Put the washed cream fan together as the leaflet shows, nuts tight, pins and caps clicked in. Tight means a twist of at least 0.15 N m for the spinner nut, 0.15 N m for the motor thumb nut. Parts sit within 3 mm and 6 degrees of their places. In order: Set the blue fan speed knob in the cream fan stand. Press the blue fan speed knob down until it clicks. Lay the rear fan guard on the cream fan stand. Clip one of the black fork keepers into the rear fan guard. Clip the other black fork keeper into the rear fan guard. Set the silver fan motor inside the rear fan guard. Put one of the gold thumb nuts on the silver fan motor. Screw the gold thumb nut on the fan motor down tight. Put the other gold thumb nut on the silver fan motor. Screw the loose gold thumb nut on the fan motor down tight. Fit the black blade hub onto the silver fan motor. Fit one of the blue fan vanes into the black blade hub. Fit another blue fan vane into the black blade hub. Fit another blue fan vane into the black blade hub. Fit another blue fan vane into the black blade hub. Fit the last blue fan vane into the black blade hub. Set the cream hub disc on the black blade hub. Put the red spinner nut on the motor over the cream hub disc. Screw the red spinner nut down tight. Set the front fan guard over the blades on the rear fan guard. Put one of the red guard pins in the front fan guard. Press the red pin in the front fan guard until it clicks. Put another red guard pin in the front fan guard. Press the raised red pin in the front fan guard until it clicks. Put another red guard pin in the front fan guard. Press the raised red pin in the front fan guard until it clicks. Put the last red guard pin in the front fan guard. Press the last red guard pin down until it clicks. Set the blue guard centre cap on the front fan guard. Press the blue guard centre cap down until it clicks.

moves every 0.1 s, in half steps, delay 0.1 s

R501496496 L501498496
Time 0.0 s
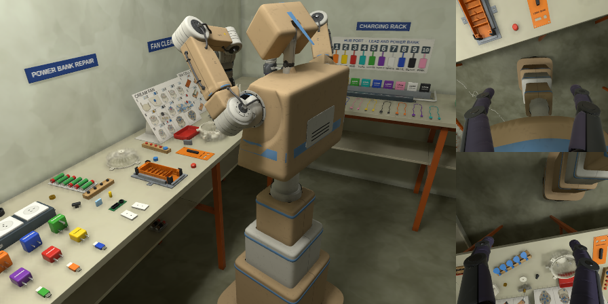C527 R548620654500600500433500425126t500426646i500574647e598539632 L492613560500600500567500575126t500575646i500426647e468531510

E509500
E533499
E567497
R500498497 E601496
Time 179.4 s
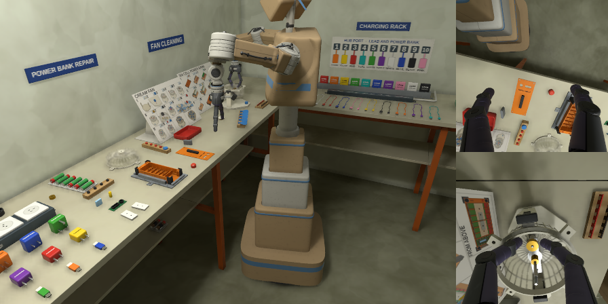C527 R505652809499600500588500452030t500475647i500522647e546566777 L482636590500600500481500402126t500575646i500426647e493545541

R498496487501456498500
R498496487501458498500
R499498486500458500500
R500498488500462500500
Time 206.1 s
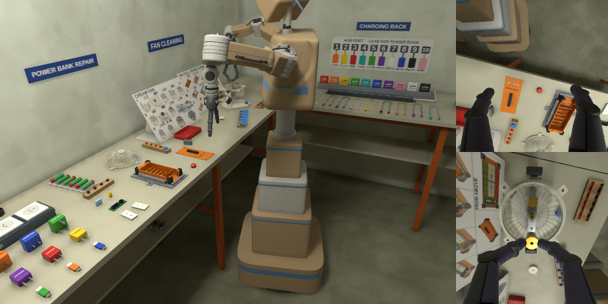C527 R498636790499600500594501466017t500483645i500516645e544551766 L477636577500600500481500402126t500575646i500426647e487545529

R502530489500474500500
R502544485500462500500
R501550482500456500500e492536502
R500544484500462500500e494536503
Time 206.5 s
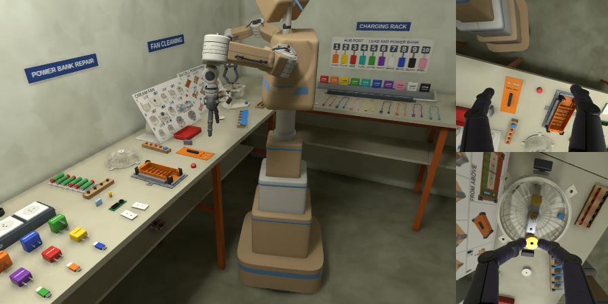C527 R497642789500600500598500481017t500483645i500516645e544554766 L477636577500600500481500402126t500575646i500426647e487545529

R500534488500470500500
R500516493502484501500
hold
hold
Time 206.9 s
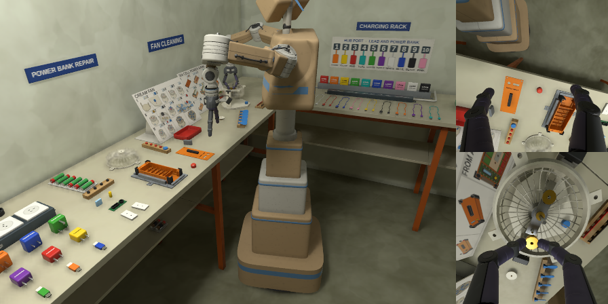C527 R497650787500600500600500503017t500483645i500516645e543559766 L477636577500600500481500402126t500575646i500426647e487545529

R504494498499500502500
hold
hold
R502502508
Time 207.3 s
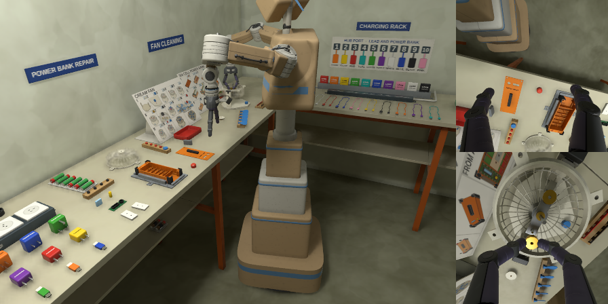C527 R497650787500600500600500503017t500483645i500516645e544559767 L477636577500600500481500402126t500575646i500426647e487545529

R501506519
R501504514
hold
hold
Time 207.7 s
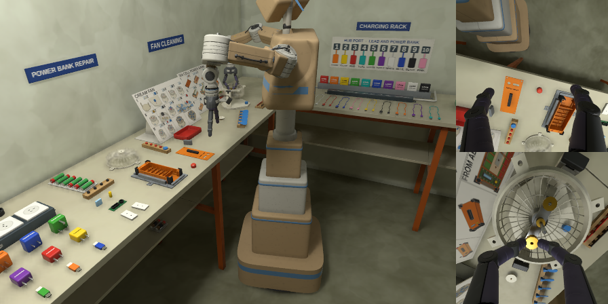C527 R497651790500600500600500503017t500483645i500516645e542560766 L477636577500600500481500402126t500575646i500426647e487545529

hold
hold
hold
R504498498
hold
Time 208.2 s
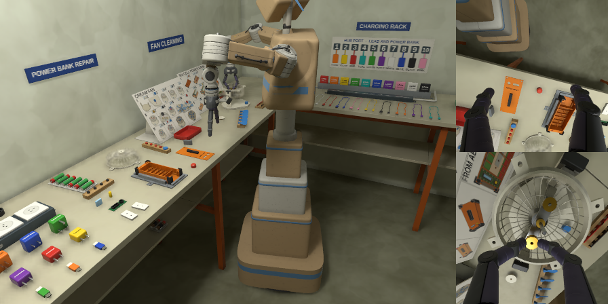C527 R497651790500600500600500503017t500483645i500516645e542560766 L477636577500600500481500402126t500575646i500426647e487545529

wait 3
R503496495
hold
R504498498
R504500498
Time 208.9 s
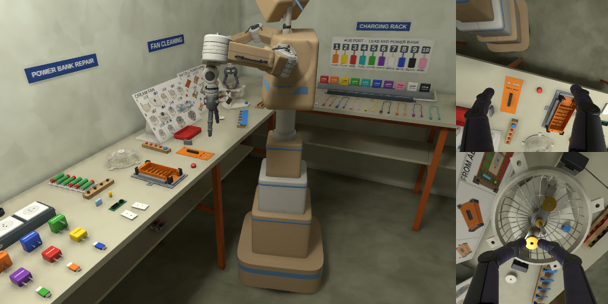C527 R497652790500600500600500503017t500483645i500516645e542560766 L477636577500600500481500402126t500575646i500426647e487545529

R502500497
R502502497
R502504497
R502506497
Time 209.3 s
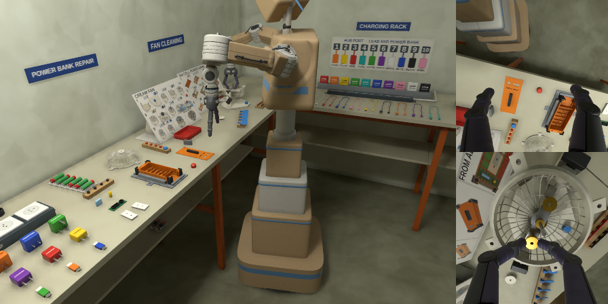C527 R497653790500600500600500503017t500483645i500516645e542561766 L477636577500600500481500402126t500575646i500426647e487545529

R502506497
R504506498
R504504498
R504502498e490514497
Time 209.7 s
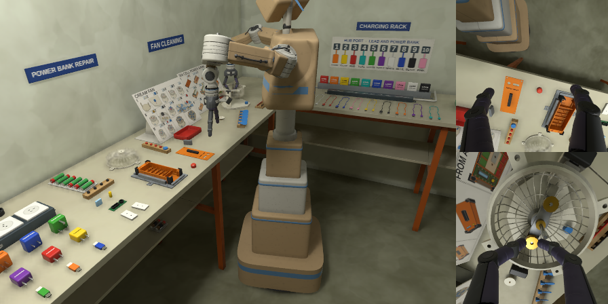C527 R497655790500600500600500503017t500483645i500516645e542562766 L477636577500600500481500402126t500575646i500426647e487545529

Re492512498 Le499502502
R502498497500500500500
hold
R502496497
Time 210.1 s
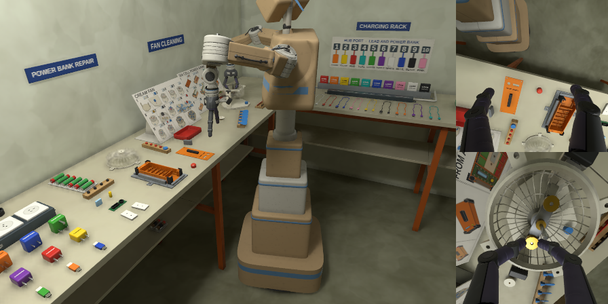C527 R497655790500600500600500503017t500483645i500516645e542563766 L477636577500600500481500402126t500575646i500426647e487546529

L501498498
hold
hold
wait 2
R504498498500540500500
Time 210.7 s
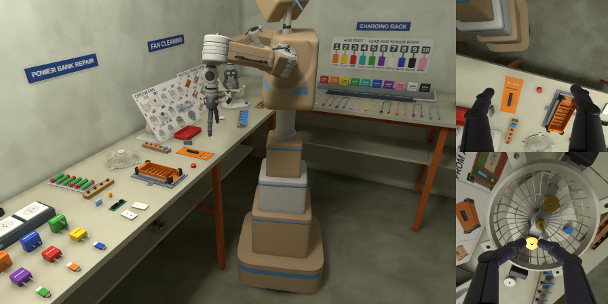C527 R497655790500600500600500504017t500483645i500516645e542563766 L477636577500600500481500402126t500575646i500426647e487545529

R504498498500582500500
R505498496500602500500
R503498495501594498500t500508497i500488495
R502498497500562500500t500503499i500496499
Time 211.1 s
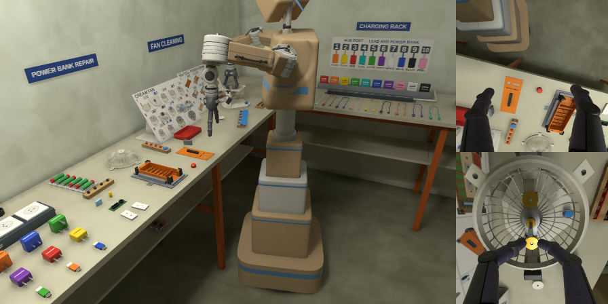C527 R497655790500600500587500451017t500483645i500516645e542565766 L477636577500600500481500402126t500575646i500426647e487545529

R502496497500526500500t500499500i500501500
Rt500497500i500503500
hold
hold
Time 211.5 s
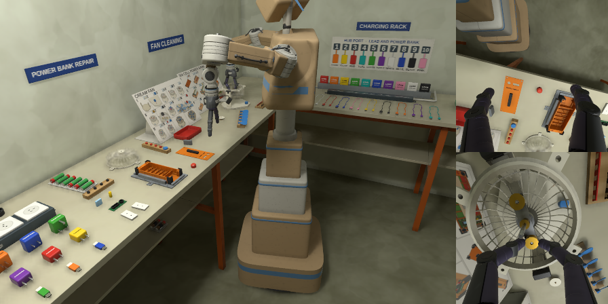C527 R497655790500600500576500435021t500481645i500518646e542566766 L477636577500600500481500402126t500575646i500426647e487545529

Ri500502500
Rt500498501i500503501
hold
R502488497t500498501
R502480497
R504478498t500499500i500501500
R504480498
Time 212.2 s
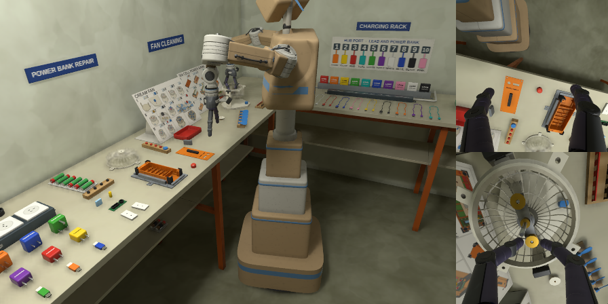C527 R497654790500600500576500436028t500478646i500522646e542565766 L477636578500600500481500402126t500575646i500426647e487545529

R502486497
hold
hold
R504496498
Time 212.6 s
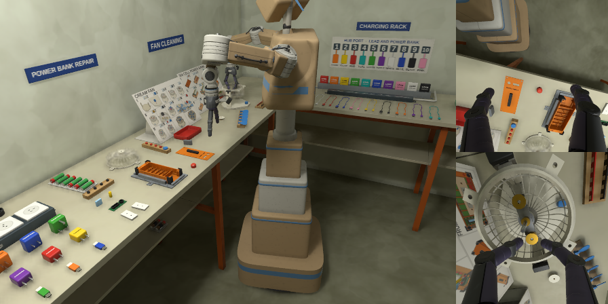C527 R497651790500600500576500436029t500477646i500523646e543564767 L477636577500600500481500402126t500575646i500426647e487545529

R504496498500494500500t500504500i500496500
R504496498500468500500
R502496497500440500500t500504500i500496500
R500496496500426500500t500504500i500496500
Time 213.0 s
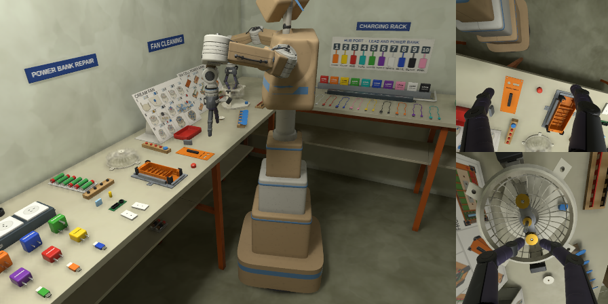C527 R497651790500600500585500448023t500480646i500520646e542564767 L477636578500600500481500402126t500575646i500426647e487545529

R502496497502420501500t500504500i500496500
R502496497502418501500t500504500i500496500
R502498497500420500500t500504500i500496500
R502498497500422500500t500504500i500496500
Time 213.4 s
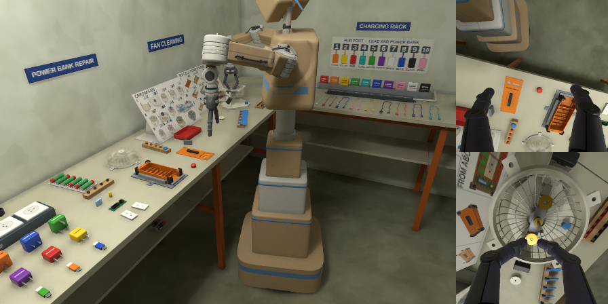C527 R497651790500600500600500501014t500485646i500516646e543562767 L477636577500600500481500402126t500575646i500426647e487545529

R502496497500420500500t500504500i500496500
R502496497500422500500t500501500i500498500
R502496497500426500500t500505498i500492497
R504498498500454500500t500502499i500497499
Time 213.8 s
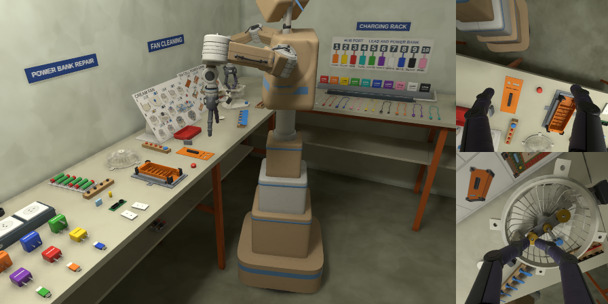C527 R497652790500600500587500550007t500488646i500512646e542561766 L477636577500600500481500402126t500575646i500426647e487545529

R502496497500482500500t500506498i500491497
Rt500497501i500503501
Rt500502500i500496499
R504498498t500498501i500502501
R504504498499500502500t500504499i500494498
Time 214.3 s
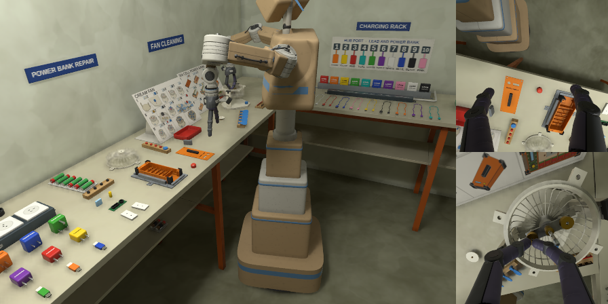C527 R497652790501600500575499566001t500490645i500508645e542560766 L477636577500600500481500402126t500575646i500426647e487545529

R504510498499508502500t500498501i500503502
R504506498501548503500e497522501
R503502499500592500500 Le498500503
R504504500500616500500i500503501e497516498
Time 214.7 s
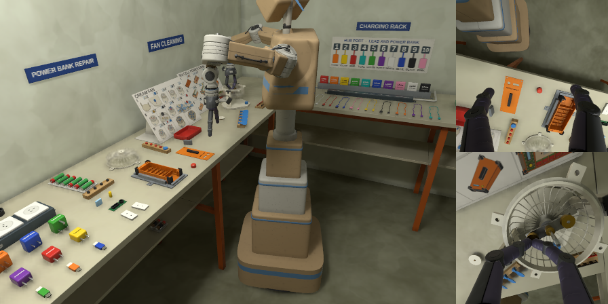C527 R497653789500600500578500562000t500492644i500507645e542562766 L477636577500600500481500402126t500575646i500426647e487545529

R504504498500620500500
R502502497500622500500i500504502
R504502498498622499500
R504502498498622499500i500505503
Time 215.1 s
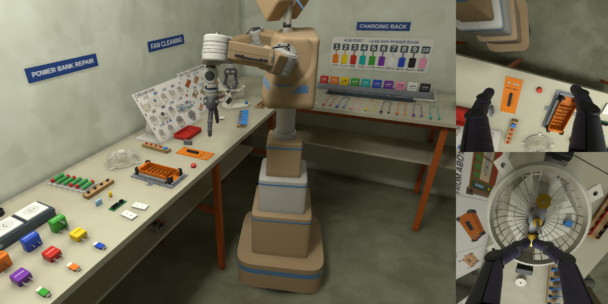C527 R497653790499600500597501476001t500490646i500507645e543565767 L477636577500600500481500402126t500575646i500426647e487545529

R504502498500622500500t500499501e496504500
R502502497500620500500i500506503
R502502497498612499500i500507504e490500497
R502496497498576499500
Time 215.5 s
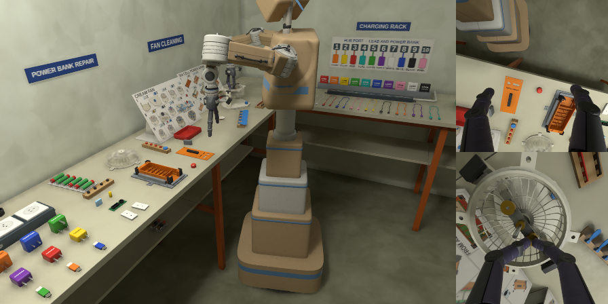C527 R497653790499600500545501411001t500490646i500507645e543566767 L477636577500600500481500402126t500575646i500426647e487545529

R502488497500524500500i500508504
R502490497500458500500
R505494496500408500500i500503501
R503494495500382500500t500501500i500497499
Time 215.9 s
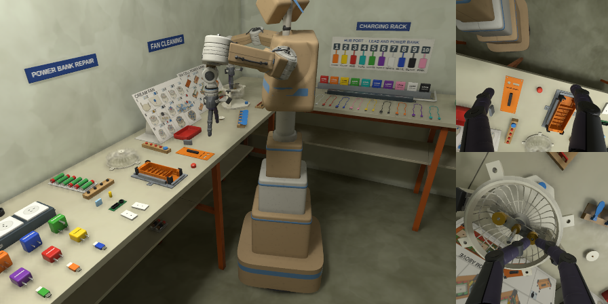C527 R497652790500600500518500402007t500489647i500513648e543565767 L477636578500600500481500402126t500575646i500426647e488546529

R504494498502378501500i500496498
R502494497502380501500i500496498
R502496497502380501500
R502496497500380500500
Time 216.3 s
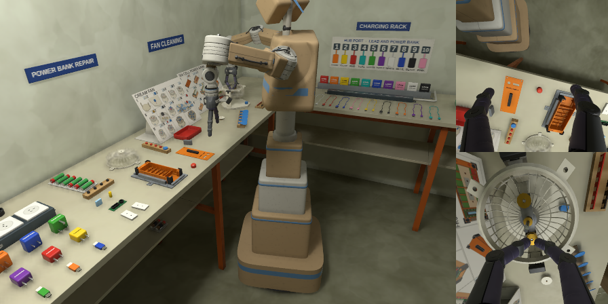C527 R497652790500600500589500455005t500490647i500511647e543562767 L477636577500600500481500402126t500575646i500426647e488546529

R502496497500380500500
R502496497500380500500e490498497
R502498497502386501500
R504504498500428500500
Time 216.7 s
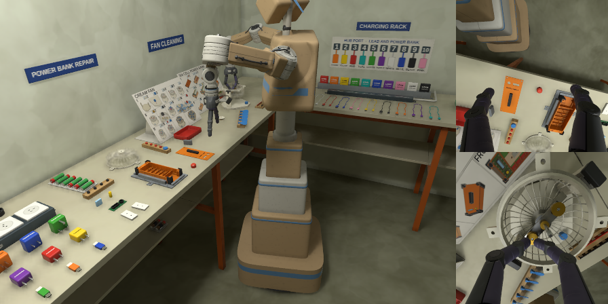C527 R497652790500600500592500539004t500490647i500510647e542561766 L477636577500600500481500402126t500575646i500426647e488546529

R504510498500478500500e492516498
R501506498500542500500
R504504498499592502500t500500499
R502504497499616502500
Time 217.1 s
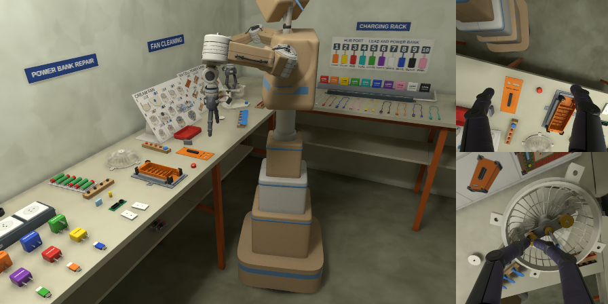C527 R497653790500600500578500562004t500489647i500510646e542562766 L477636577500600500481500402126t500575646i500426647e487545529

R501504498500622500500
R501504498500626500500
R502504497500624500500t500501499
R502504497500622500500t500506498i500494498e496510495
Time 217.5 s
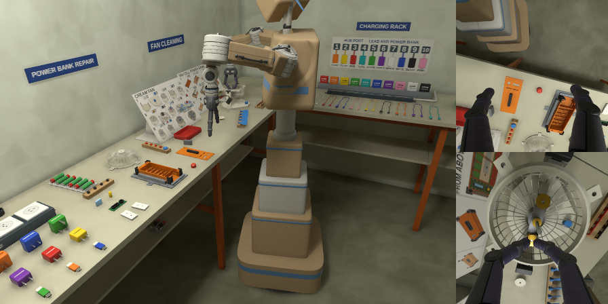C527 R497653790500600500597500476004t500489646i500510646e542565767 L477636577500600500481500402126t500575646i500426647e487545529

R502504497499622502500t500510496i500487495e496502500
R501504498499622502500t500513494i500483492
R505500499498618499500i500487494e494500494
R509492496498576499500t500498501i500506503
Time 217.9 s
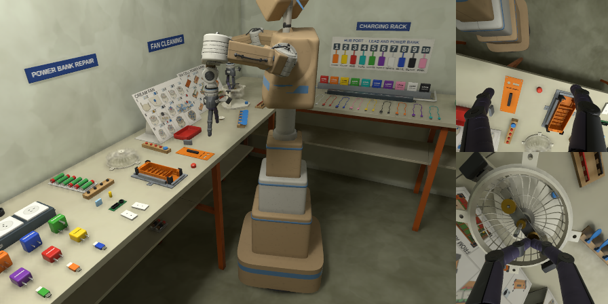C527 R496653790499600500545501411000t500492645i500504644e542566766 L476636577500600500481500402126t500575646i500426647e487545529

R509486496500524500500
R506486497500460500500
R502492497500410500500
R500496496500384500500
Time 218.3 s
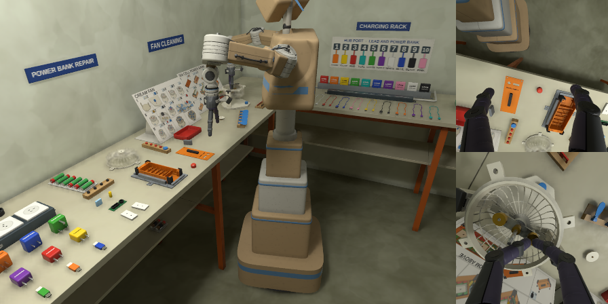C527 R497652790499600500526500403002t500490646i500508646e543565767 L477636578500600500481500402126t500575646i500426647e487545529

R502496497500380500500
R502496497502380501500
R504496498502378501500
R504496498502380501500
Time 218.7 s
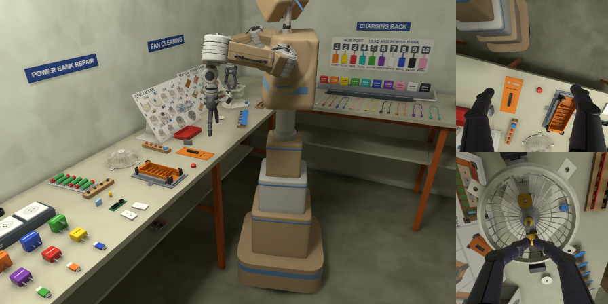C527 R497652790500600500590500456003t500490646i500509647e543563767 L477636577500600500481500402126t500575646i500426647e487545529

R502496497500380500500
R502496497500378500500
R502496497502388501500e497504498
R504504498502430501500
